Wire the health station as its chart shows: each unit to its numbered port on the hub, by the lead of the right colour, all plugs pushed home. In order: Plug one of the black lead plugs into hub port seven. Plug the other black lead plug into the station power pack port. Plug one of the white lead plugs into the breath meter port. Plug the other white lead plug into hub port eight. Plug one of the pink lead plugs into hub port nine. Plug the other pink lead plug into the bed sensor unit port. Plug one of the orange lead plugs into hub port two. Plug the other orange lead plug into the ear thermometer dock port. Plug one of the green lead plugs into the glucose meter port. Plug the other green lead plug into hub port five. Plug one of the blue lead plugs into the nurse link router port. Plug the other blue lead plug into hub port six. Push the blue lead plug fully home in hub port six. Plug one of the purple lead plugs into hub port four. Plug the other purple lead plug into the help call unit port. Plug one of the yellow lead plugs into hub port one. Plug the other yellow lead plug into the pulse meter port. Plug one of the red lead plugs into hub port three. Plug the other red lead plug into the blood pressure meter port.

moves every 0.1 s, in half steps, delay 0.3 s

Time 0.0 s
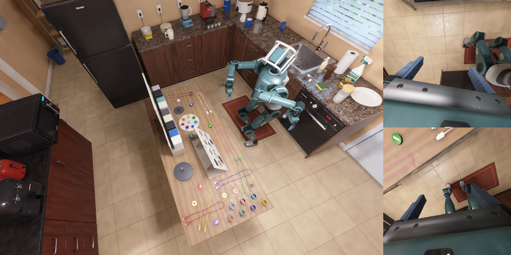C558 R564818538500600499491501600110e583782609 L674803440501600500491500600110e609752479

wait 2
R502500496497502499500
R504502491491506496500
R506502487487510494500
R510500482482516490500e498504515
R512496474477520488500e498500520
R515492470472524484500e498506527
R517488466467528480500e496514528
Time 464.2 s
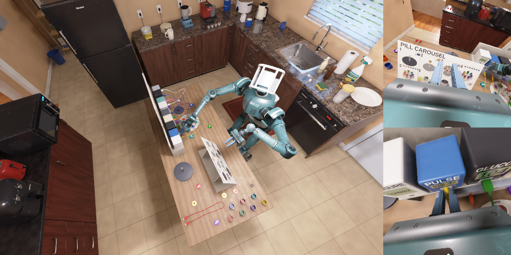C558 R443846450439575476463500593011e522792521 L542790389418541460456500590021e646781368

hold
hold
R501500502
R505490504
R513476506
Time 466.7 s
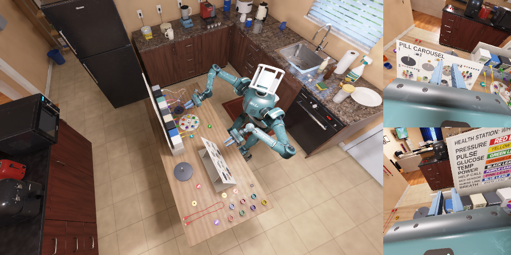C558 R468767469413529461460500591021e530754564 L541791391419542460456500590021e644781368

R567574567504496488500e520536575 L495500508
R563568562505496490500e520536567 L497500507502498499500
R547552546505498492500 L499500505
R529536529503498493500 L498500504500500500500
R513518513
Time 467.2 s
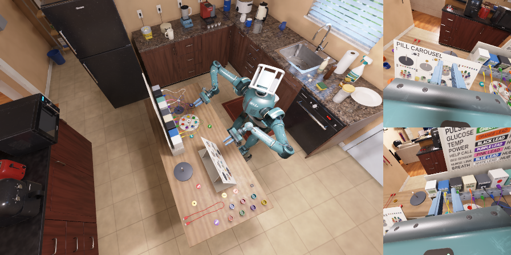C558 R486785488417538459456500590021e535762585 L539791393419542459455500589021e641780368

hold
R500502500
hold
hold
hold
hold
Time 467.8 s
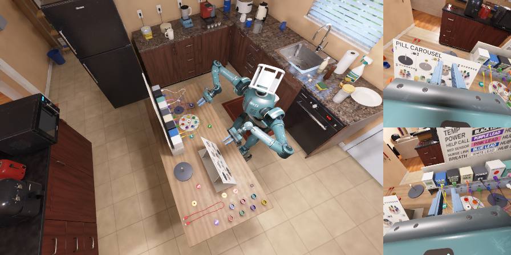C558 R490790492418541459455500589021e536765590 L539791393419542459455500589021e641780368

L500498500
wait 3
B499501498
B496504492
B492508483
B487511474
B483515466
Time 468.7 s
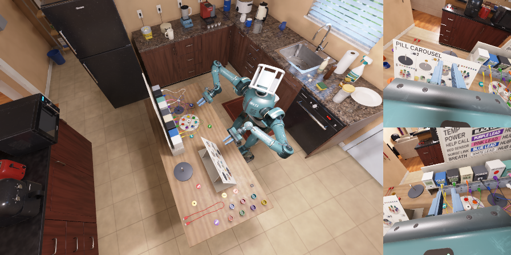C558 R490790492418541459455500590021e538765590 L539790394419542460456500590021e640780368

B479520458
B476524451
L502500499 B473526444
B470529438
B468532433
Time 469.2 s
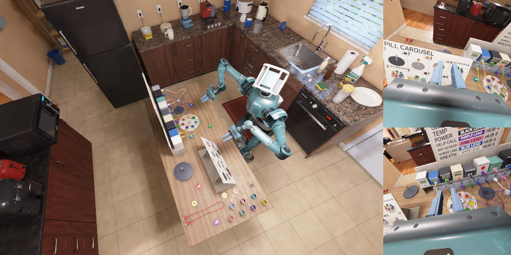C558 R502790506414541470467500594021e564765598 L537790402414542470467500595021e634780364

R502498499 B466534429
B465536425
B463537422
B462538420
B463538421
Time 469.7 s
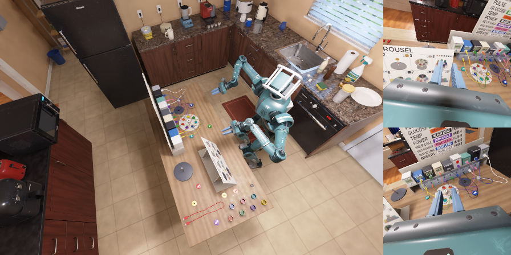C558 R530790530409541492492500600021e616765603 L538790420410542493492500600021e622780358

B463539420
B463537422
B464536423
B465535427
B468532432
